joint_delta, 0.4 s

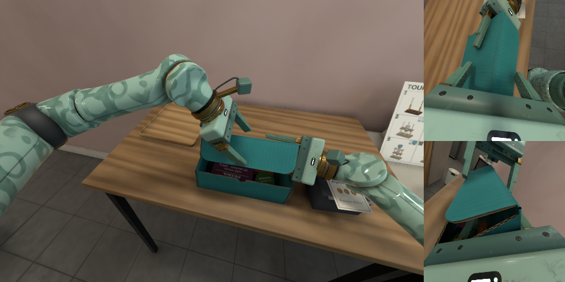R joints 55 41 -50 101 -66 42 -127, 549 -46 132, 21 97 -9, 66 -7 75, 64. L joints 94 36 -72 110 -113 77 -44, 521 19 168, 17 -61 -77, -98 0 -22, 93. Torso joints 216. Base. Head 14 42. Camera 202 20 456, 72 18 -67, 24 -97 0

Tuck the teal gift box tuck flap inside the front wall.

R498499501499503500503497 L487518487555408449535494 B500500500 E500500
